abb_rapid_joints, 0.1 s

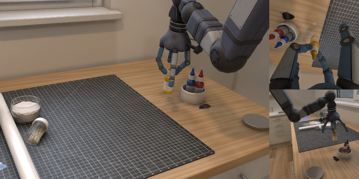R joints 8 16 103 0 -113 -64, 399 -57 1003, 10 -1 -99, 56 83 5, 18, tips 0 -18 146, 92 0 145, 0 17 146, -90 0 145. Torso joints 621. Base. Camera -403 589 1398, 77 -48 -42, -51 -86 6
MoveAbsJ [8.1,16.1,103.2,0.4,-113.4,-64.1], vmax, fine, tool0;
g_MoveTo 18.3;
Set_thumb [0.0,-17.5,146.0];
Set_index [91.9,0.0,144.6];
Set_middle [0.3,16.8,146.4];
Set_ring [-89.9,0.0,145.1];
Set_torso [620.9];
Set_base [0.0,0.0,0.0];

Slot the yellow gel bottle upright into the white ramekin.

MoveAbsJ [14.9,17.1,102.0,-1.2,-113.5,-62.5], vmax, fine, tool0;
g_MoveTo 3.7;
Set_thumb [0.0,-5.8,139.9];
Set_index [91.6,0.0,144.8];
Set_middle [0.5,-1.2,137.3];
Set_ring [-89.8,0.0,145.2];
Set_base [-0.1,0.0,0.0];
